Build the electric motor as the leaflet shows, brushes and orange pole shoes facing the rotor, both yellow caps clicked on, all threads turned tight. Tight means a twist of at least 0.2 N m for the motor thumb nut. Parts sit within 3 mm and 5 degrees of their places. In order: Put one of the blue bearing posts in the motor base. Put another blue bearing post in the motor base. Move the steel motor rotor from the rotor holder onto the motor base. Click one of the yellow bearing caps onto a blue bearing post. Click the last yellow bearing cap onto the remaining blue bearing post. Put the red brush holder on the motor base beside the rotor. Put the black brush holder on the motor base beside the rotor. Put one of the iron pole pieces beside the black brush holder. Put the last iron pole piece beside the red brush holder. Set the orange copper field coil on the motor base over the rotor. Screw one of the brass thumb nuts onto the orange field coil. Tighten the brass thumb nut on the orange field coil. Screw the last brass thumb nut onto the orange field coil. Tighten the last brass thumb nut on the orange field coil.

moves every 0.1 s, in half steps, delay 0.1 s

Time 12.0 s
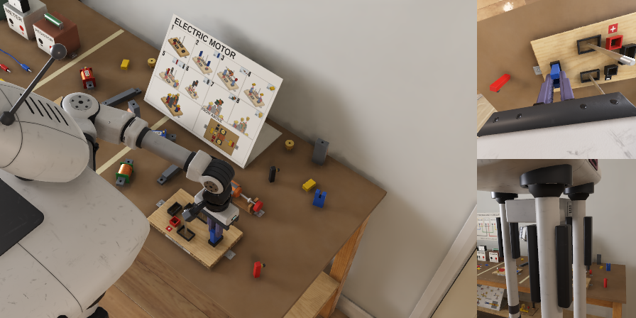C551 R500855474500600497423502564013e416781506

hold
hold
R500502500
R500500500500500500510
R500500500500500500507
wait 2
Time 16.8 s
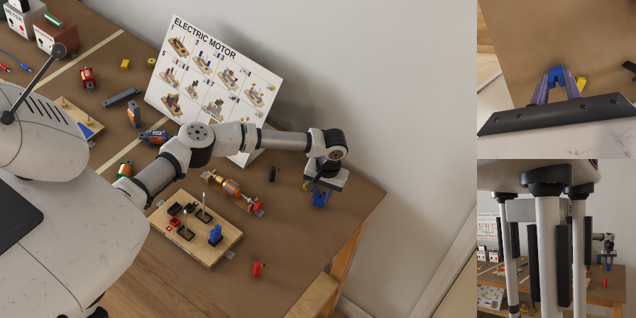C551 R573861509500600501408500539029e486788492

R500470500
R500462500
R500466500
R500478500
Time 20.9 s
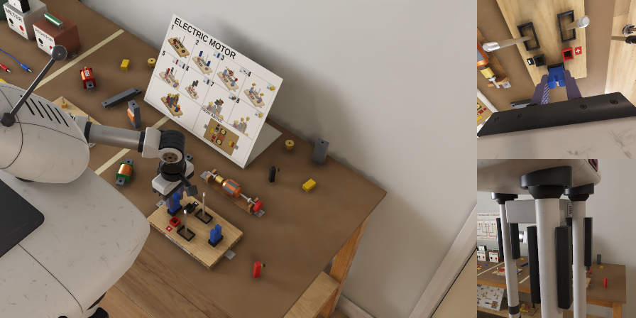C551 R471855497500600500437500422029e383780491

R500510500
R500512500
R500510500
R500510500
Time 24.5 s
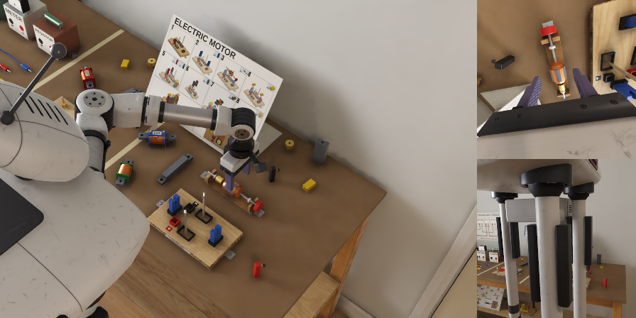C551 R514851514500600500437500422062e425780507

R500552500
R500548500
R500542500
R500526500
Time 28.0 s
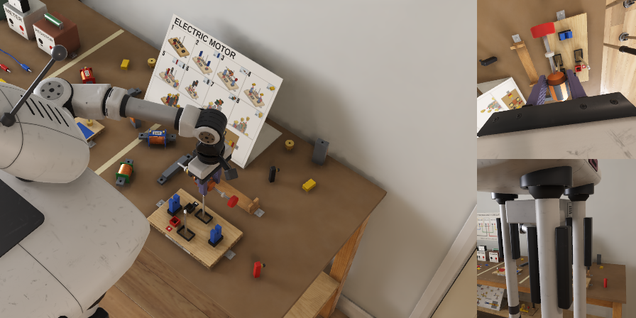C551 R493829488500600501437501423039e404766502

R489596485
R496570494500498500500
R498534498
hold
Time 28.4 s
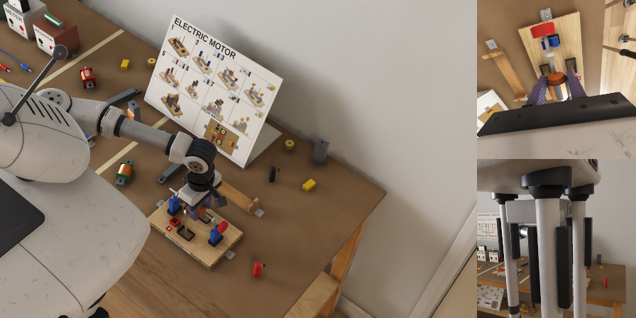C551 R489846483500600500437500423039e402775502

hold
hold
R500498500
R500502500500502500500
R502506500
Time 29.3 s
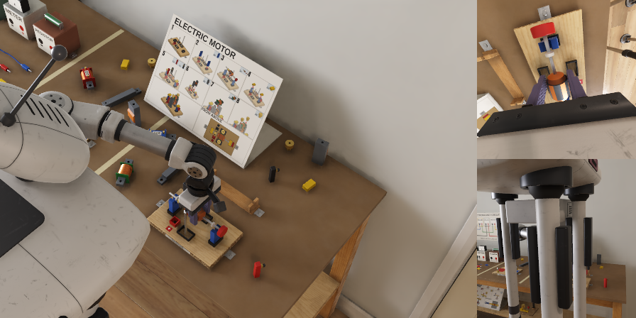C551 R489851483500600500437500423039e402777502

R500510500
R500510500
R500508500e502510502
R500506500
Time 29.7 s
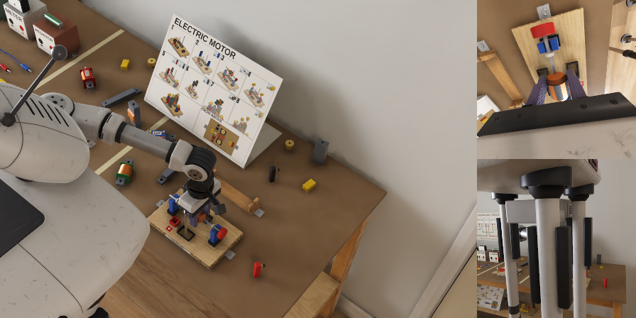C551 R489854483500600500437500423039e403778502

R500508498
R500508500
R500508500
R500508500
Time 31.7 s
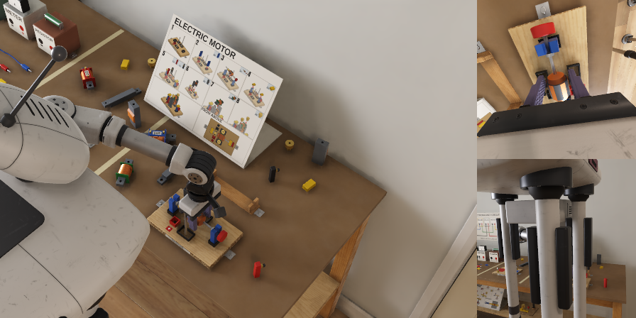C551 R489857483500600500437500423045e403780502

R500484498
R500458500
R508426505
R519402510500502500513
R544398522
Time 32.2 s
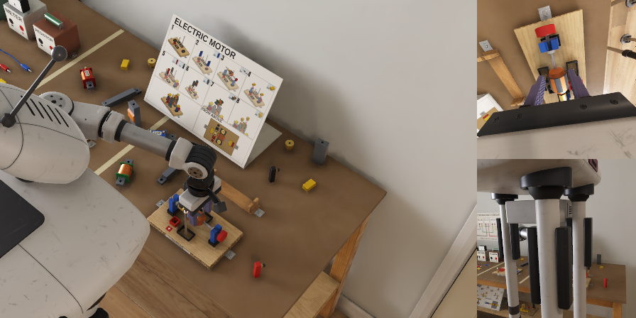C551 R490849483500600500437500423045e403776502

R569410536500504502500
R592432548500504502500
R605454555500506500500
R611474559
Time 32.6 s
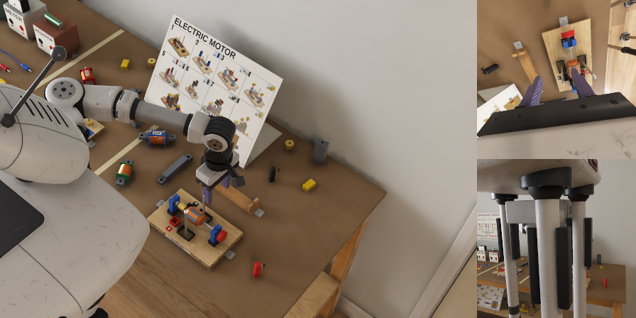C551 R499832489500600500435500424056e414767505

R614486561500506500500
R614494561502506500500
R614500561502506500500
R614504561502504498500
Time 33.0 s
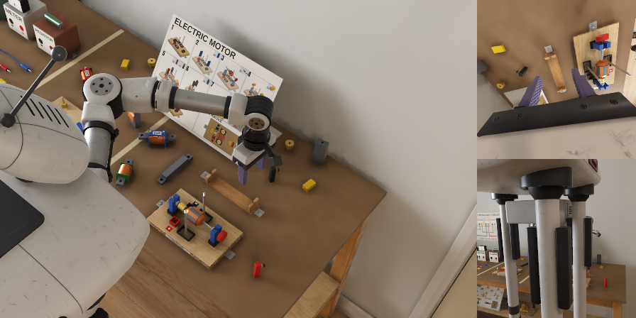C551 R525827502499600500432499427058e435766507

R616510560502506498500
R614522561502506498500
R609534559502506500500
R599556556502504500500
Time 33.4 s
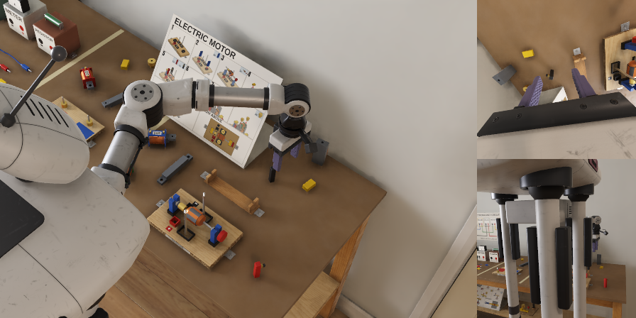C551 R548828515500600499429499430058e459769504

R586578547502504500500
R563602535
R538614523
R517602513
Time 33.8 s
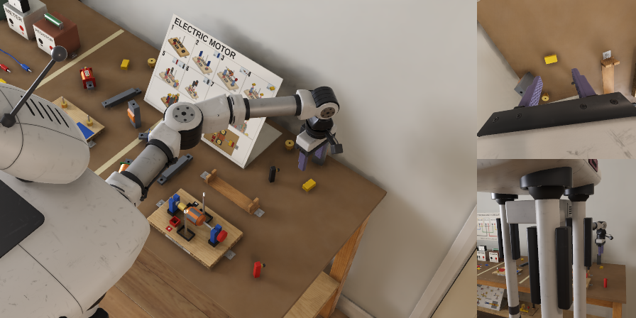C551 R565842524499600499427499432058e481778496

R505578508
R500544504
R498520500
hold
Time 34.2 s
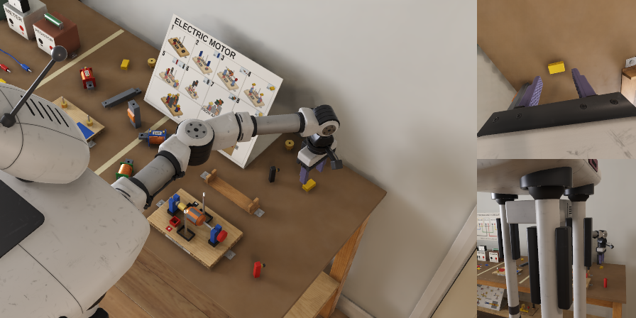C551 R567858526499600500427499432058e485786492

hold
R500522502500502498500
R502546500
R502556500
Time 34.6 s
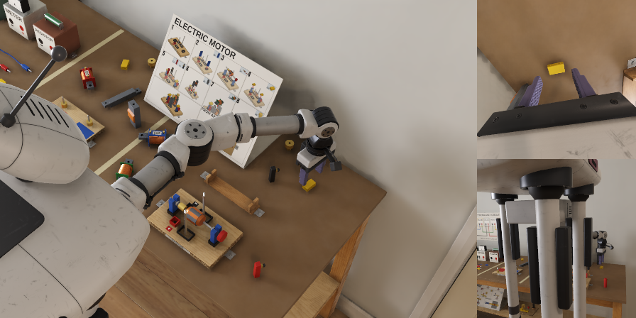C551 R567860526500600500427500432058e485787493

R502548500
R500528500
hold
R500500500
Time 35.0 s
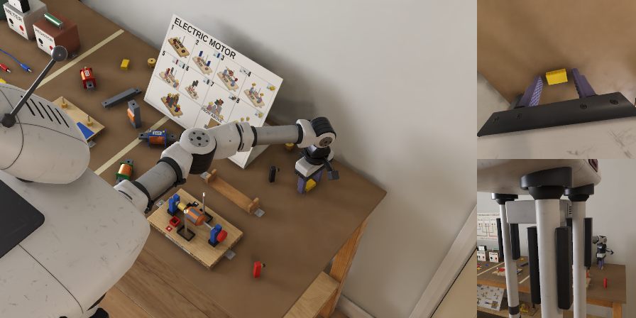C551 R567870526500600500427500432058e486792491

R500498500500500500460
R500498500500500500460
R500500500500500500460
hold
R500500500500500500460
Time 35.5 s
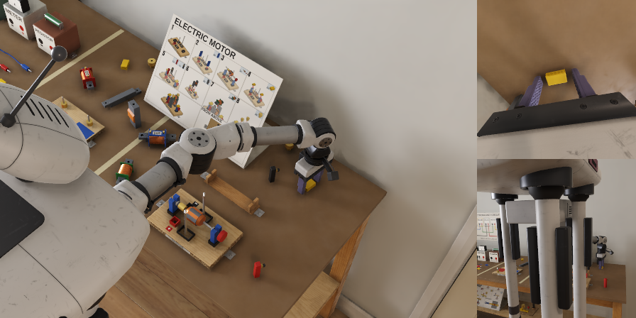C551 R567870526500600500427500432051e486792491

R500500500500500500463
R500496500
R500484500
R500470500
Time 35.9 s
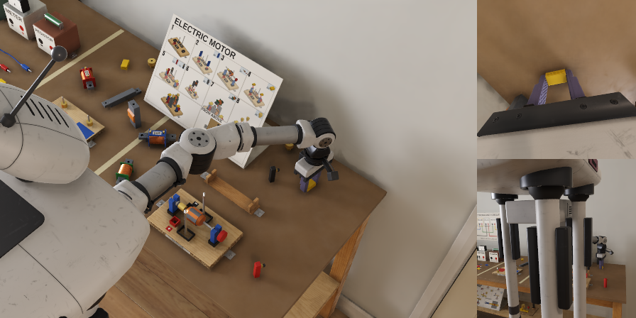C551 R567870526500600500427500432036e486792491

R500464500
R500466500
R500478500
hold
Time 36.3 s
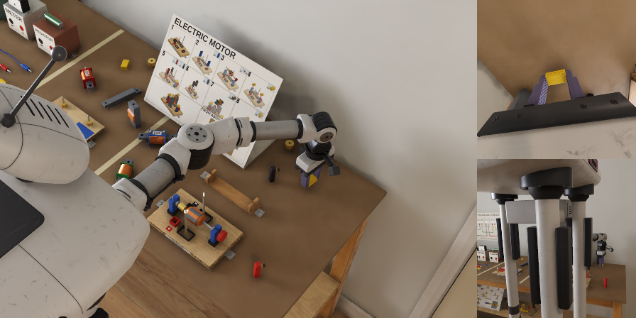C551 R567863526500600500427500432036e485789492

hold
hold
R500478500
R496452496
R481424486500498500500
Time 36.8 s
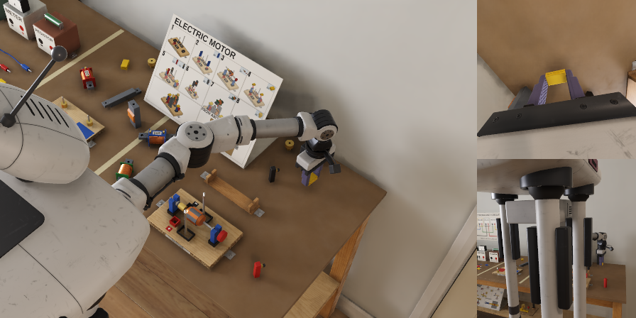C551 R567862526500600500427500432036e485788493

R459416471
R434434451500496500500e406462550
R412464435498494500500e392480549
R399488426498494500500
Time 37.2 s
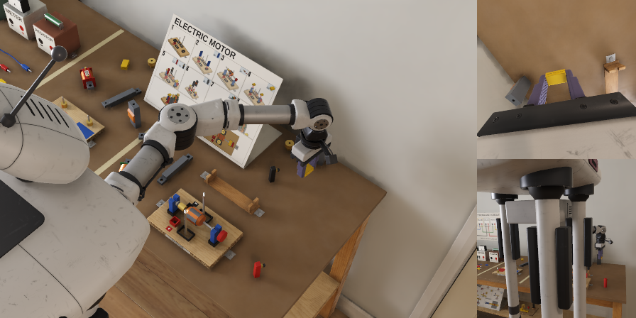C551 R562847522500600501427501431036e472779500

R397496426498494502500
R397500422498494502500
R399502422498494502500
R397502424498494502500
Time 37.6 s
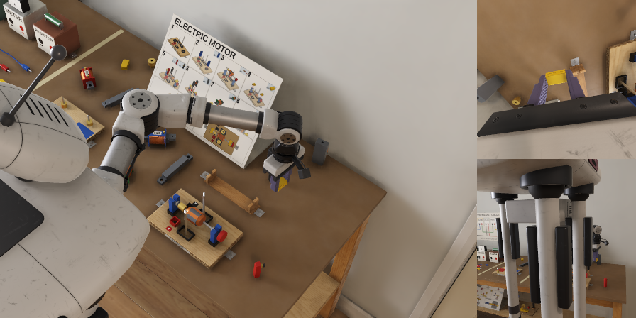C551 R540844505501600501431501428036e450777507

R397502424498492502500
R399502424498492500500
R399502424498494500500
R401504426498494502500
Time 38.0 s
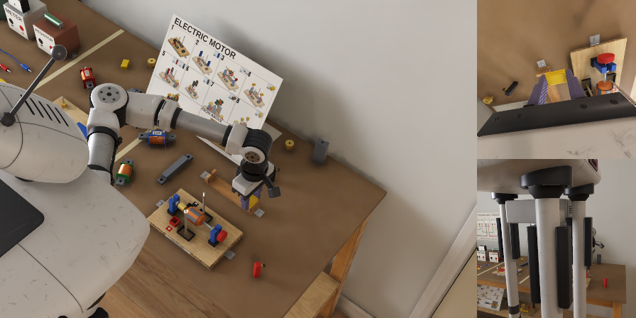C551 R520844489501600501434501425036e432774508

R408508432498494502500
R433518447
R459524467498498500500
R483518485
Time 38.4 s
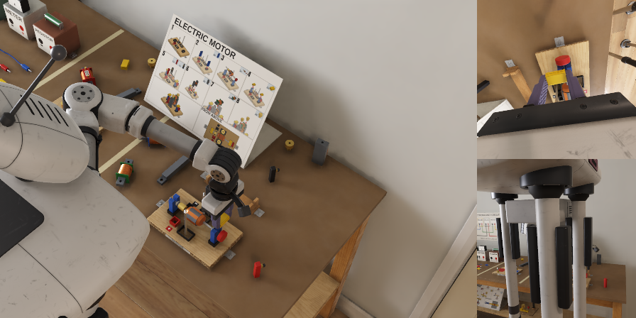C551 R502846476500600501437501422036e419773506

R494506497
hold
hold
R500504500
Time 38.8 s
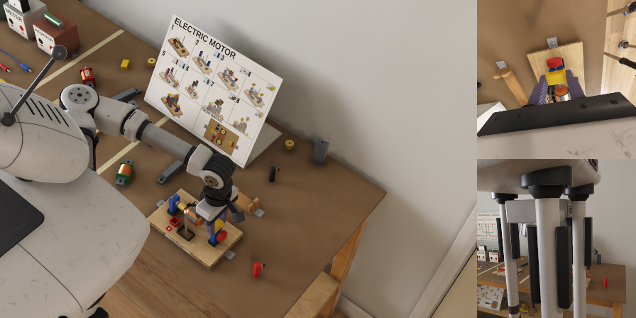C551 R500848474500600500437500422036e417774506

R498510500
R498512500
R498512500
R500510500e500512500
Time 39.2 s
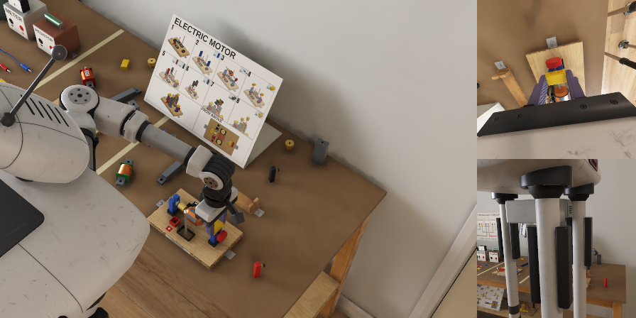C551 R500850474500600500437500422036e417775506

R500510500
hold
hold
R500502500
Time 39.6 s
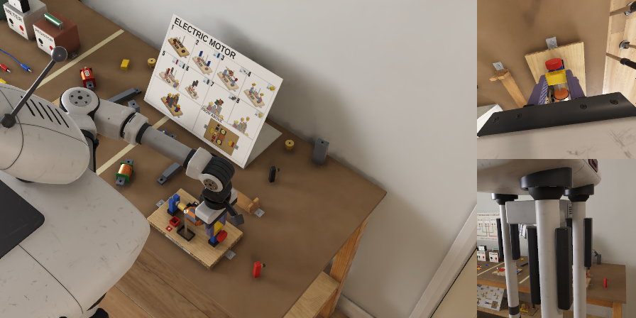C551 R500851474500600500437500422036e417777506

hold
R500506500
R500510500
R500514500
R500518500
R500522500
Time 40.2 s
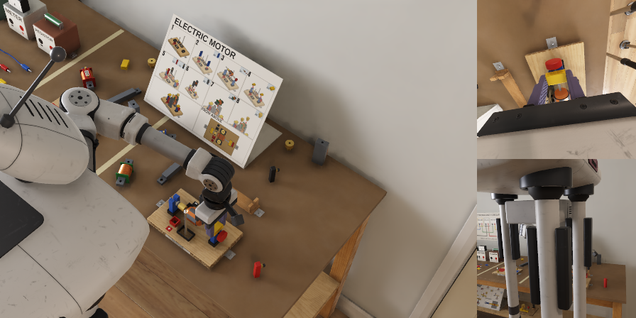C551 R500851474501600500437501422036e417777506

R500526500
hold
R502502502
R500502502
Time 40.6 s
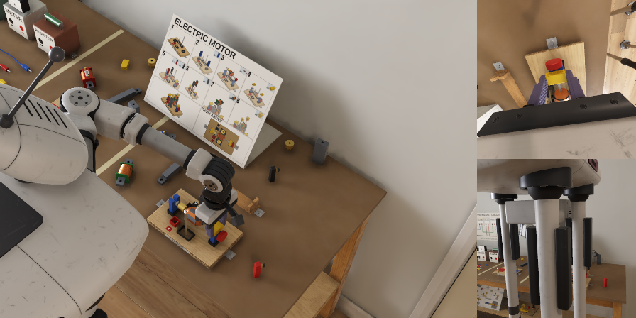C551 R500852474501600500437501422036e417777506

hold
hold
R500502500
hold
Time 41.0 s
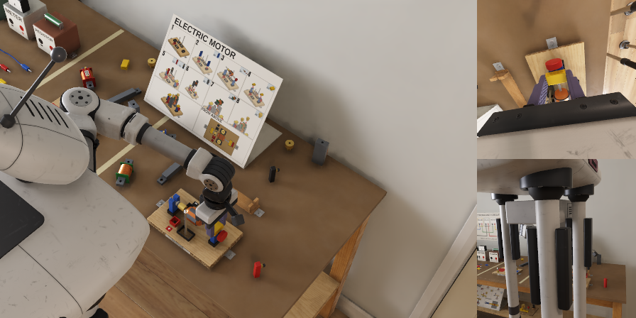C551 R500852474500600500437500422036e417777506

hold
R498502500
R498500500500500500510
R498500500500500500507
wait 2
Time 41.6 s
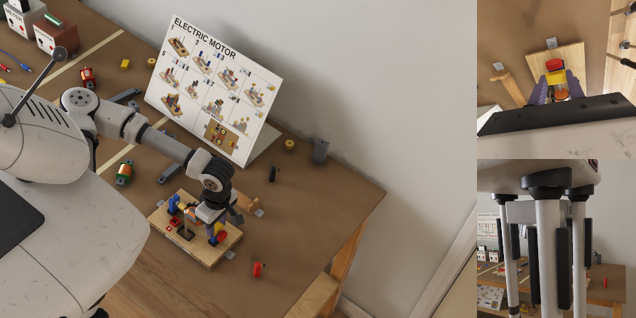C551 R500852474501600500437500422036e417777506

hold
hold
R500498500
R500482500
R500462500
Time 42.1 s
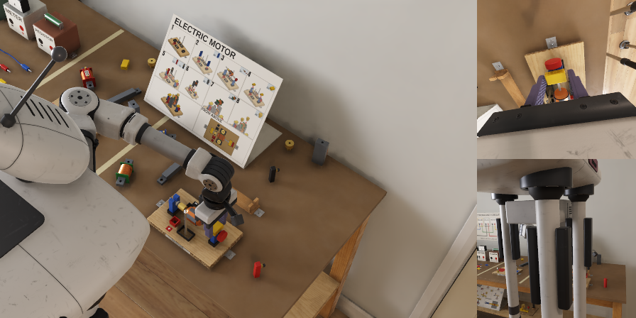C551 R500851474500600500437500422043e417777506

R500436500
R500418500
R502422500
R500440500
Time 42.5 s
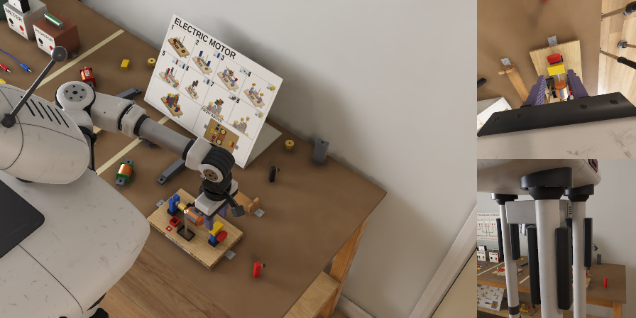C551 R500840474501600500437500422043e416770505

R500468500
R500488500
hold
hold
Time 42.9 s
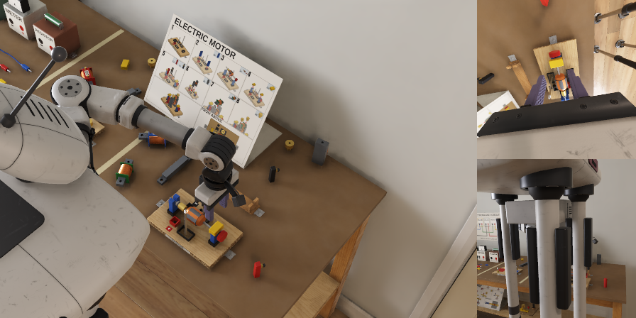C551 R500832474500600500437500422043e415766505

hold
B501502500
B502507500
B503513500
B504519500
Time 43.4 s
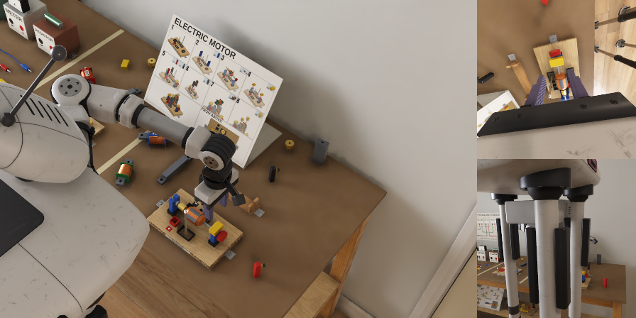C551 R499832475500600500437500422043e415766506

B506524500
B507529500
B508533500
B509537500
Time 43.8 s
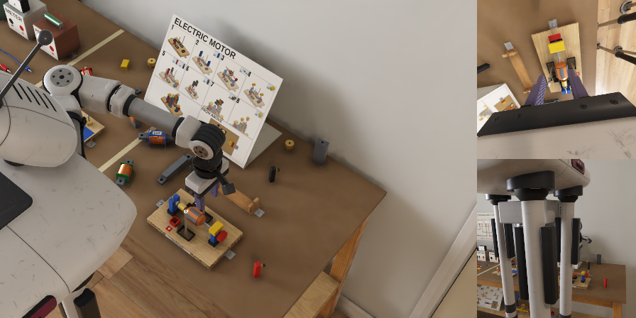C551 R493832482500600500437500422043e409766513

B510540500
B511543500
B511544500
B511545500
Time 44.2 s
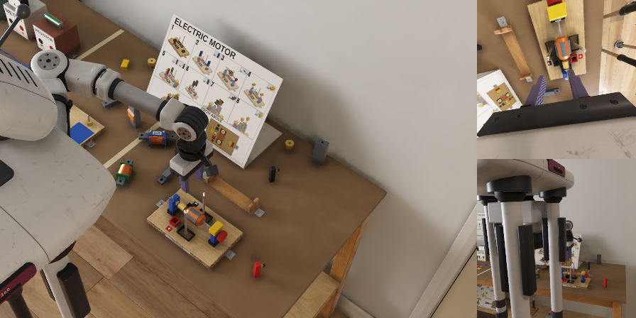C551 R482832497500600500437500422043e399766526

B511545500
B511544500
B511543500
B510540500
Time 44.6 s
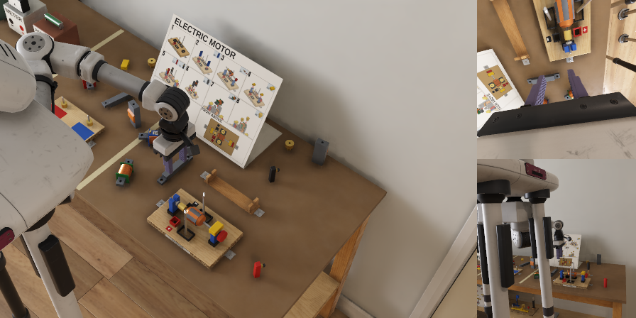C551 R471832512500600500437500422043e388766541

B509537500
B508533500
B508529500
B506524500
